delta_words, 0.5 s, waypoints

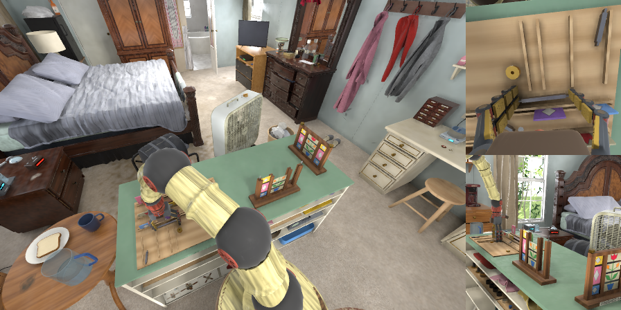R -349 934 431, 0 100 0, -94 0 -35, 109. Base. Camera 953, 0 69 72, 100 0 0

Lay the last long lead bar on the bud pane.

R right 4 up 8 away 1 tipaway 0 close 9 B500500500
